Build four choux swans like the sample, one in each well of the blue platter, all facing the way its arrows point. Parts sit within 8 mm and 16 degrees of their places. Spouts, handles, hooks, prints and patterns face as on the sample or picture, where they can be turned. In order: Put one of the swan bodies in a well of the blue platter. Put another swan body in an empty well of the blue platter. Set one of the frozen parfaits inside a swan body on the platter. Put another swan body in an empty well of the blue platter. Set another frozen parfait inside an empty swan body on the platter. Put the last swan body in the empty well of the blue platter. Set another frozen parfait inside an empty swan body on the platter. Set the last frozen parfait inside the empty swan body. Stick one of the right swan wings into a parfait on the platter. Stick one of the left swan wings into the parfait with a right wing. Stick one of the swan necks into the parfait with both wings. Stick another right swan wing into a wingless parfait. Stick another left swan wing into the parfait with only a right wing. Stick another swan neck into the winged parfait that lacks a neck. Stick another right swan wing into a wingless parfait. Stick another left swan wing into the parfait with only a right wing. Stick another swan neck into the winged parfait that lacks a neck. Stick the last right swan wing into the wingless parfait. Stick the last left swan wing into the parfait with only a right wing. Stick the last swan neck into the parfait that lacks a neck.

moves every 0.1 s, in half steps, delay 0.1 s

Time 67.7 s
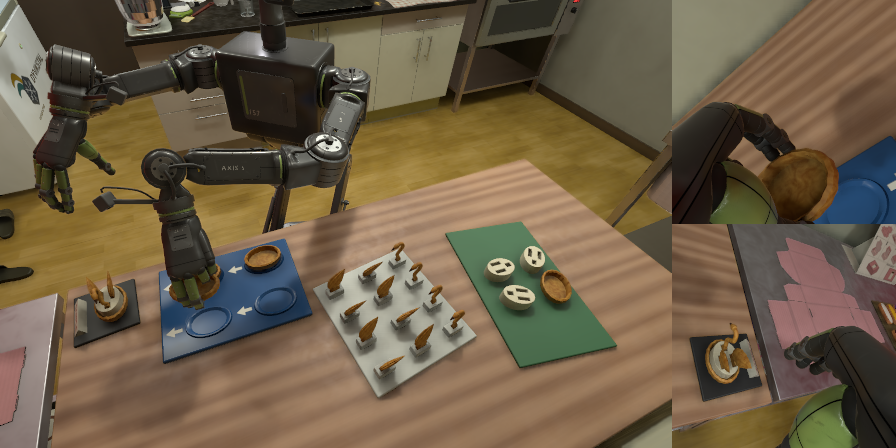C547 R377621385501600501469501405096t515488623i521606624m504606625r487607622l472604602e344611461 L435643342500600499465501594059t515494625i524422626m506417625r490457556l478459551e495610398

L500530502
L500544502
L500550500
L500558502
L500560502
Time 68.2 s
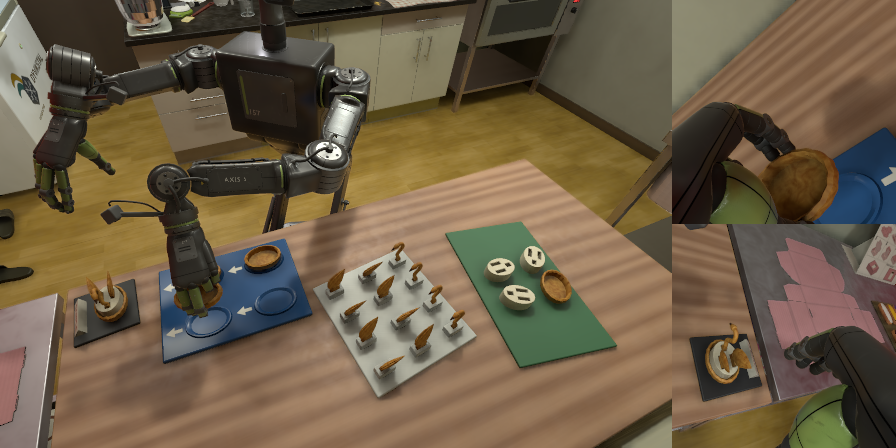C547 R377621385501600501469501405096t515488623i521606624m504606625r487607622l472604602e344611461 L435652342500600499465501594059t515494625i524422626m506417625r490457556l478459551e496615398

L500558502500500500500
L500554502
L500546502
L502536502e496510501
L502518502e498506502
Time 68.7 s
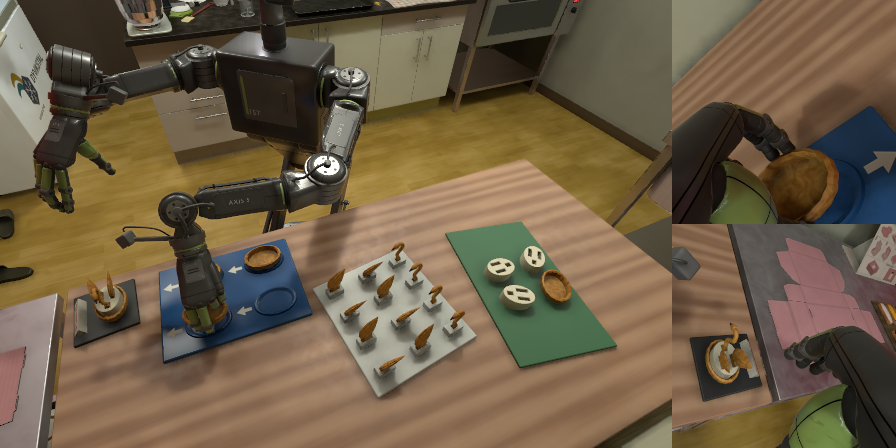C547 R377621385501600501469501405096t515488623i521606624m504606625r487607622l472604602e344611461 L434668342500600499465501594059t515494625i524422626m506417625r490457556l478459551e495624399

L504502501e496500499
Le496498499
hold
hold
hold
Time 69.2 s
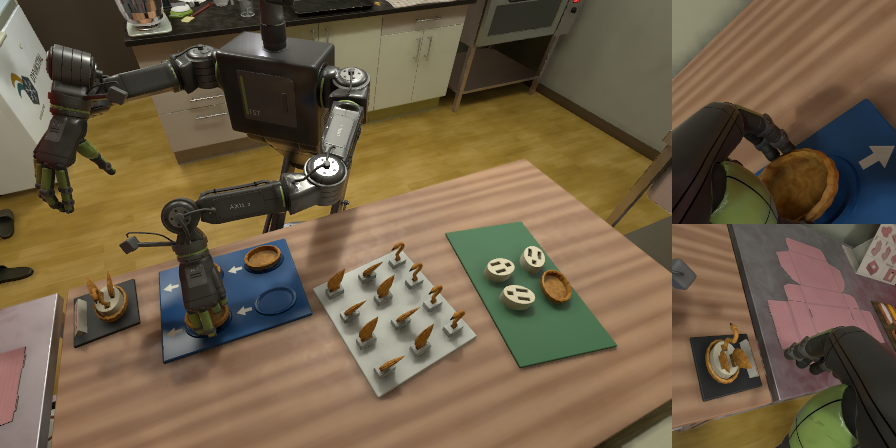C547 R377621385501600501469501405096t515488623i521606624m504606625r487607622l472604602e344611461 L434670342500600499465501594059t515494625i524422626m506417625r490457556l478459551e495624399

L502500502500496500500
L500502502500492498500
L497504504499490496500
L497506504499488496500
L497506504498492498500
L502506502
